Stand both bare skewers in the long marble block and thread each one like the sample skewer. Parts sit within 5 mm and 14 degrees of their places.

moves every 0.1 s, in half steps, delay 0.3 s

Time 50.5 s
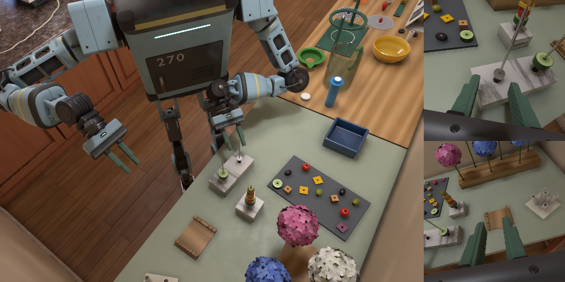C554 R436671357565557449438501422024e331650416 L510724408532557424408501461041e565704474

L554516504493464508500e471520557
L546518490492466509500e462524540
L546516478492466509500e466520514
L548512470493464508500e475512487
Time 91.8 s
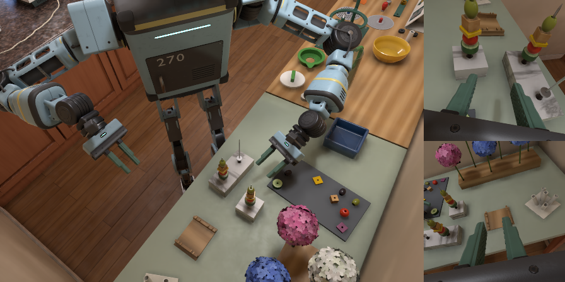C554 R436671357564557449438501422024e331650416 L530722379429554455446499584049e598661469

L516506500e502494501
hold
hold
L498502499
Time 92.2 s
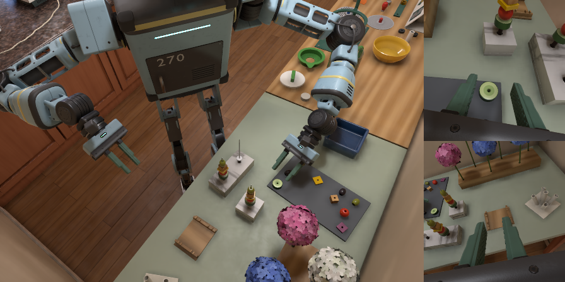C554 R436671357564557449438501422024e331651416 L543727379440562449436500577049e600657471

L499504497
L492520493
L486540492
L485546491
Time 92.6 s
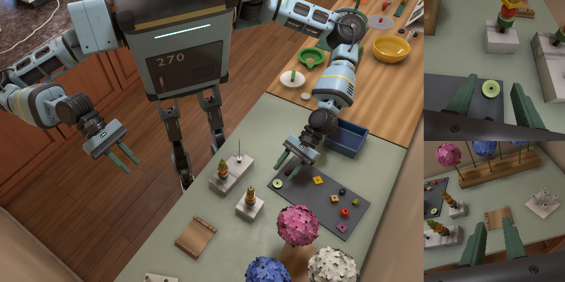C554 R436671357564557449438501422024e331650416 L543727379440562449435500576049e600656471

L487542490
L491530492
L493522496
L498512496
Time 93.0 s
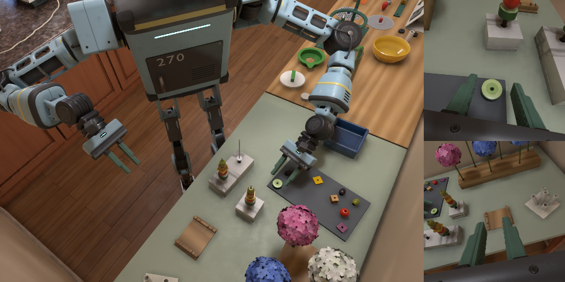C554 R436671357564557449438501422024e331650416 L541734377440562449436500577049e598661468

L498504499502500501500
hold
L501500498500500500497
L502500501500500500496
